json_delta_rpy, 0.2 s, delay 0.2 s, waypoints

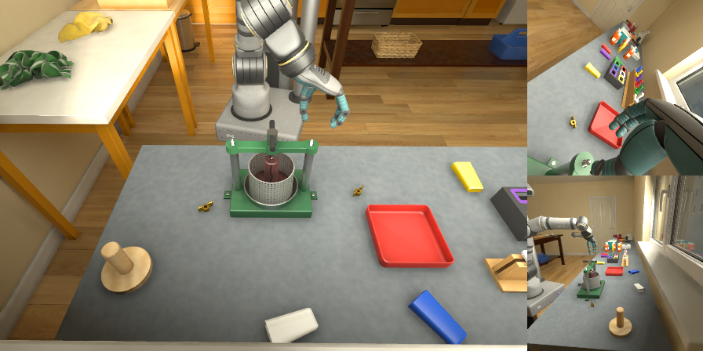R 402 250 245, 0 1 -100, -1 100 1, 44, tips 12 11 105, 18 67 106, 3 68 105. Base. Camera 868 257 576, -65 -17 -74, -25 97 0

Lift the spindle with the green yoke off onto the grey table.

{"arm": {"position": {"x": 13.8, "y": -59.0, "z": 1.4}, "rotation": {"roll": -0.3, "pitch": 0.1, "yaw": 8.8}, "thumb": {"thumb_x": 0.1, "thumb_y": -0.6, "thumb_z": 0.0}, "index": {"index_x": 0.0, "index_y": 0.1, "index_z": 0.0}, "middle": {"middle_x": 0.0, "middle_y": -0.1, "middle_z": -0.1}}, "base": {"forward": 0.0, "left": 0.1, "turn_left": 0.0}}
